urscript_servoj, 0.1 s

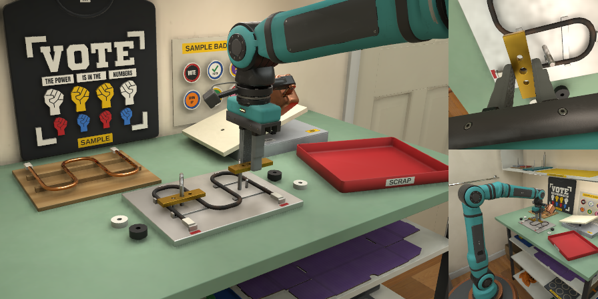R joints -4 -1 106 0 74 94, 642 43 86, 0 0 -100, 100 0 0, 24. Camera -69 590 432, 78 -53 -34, -56 -83 2
servoj([-0.0727, -0.0106, 1.8513, 0.0027, 1.2961, 1.6407])
rq_move(200)

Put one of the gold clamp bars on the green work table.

servoj([-0.0858, -0.1077, 1.9997, 0.0028, 1.2461, 1.6534])
rq_move(255)
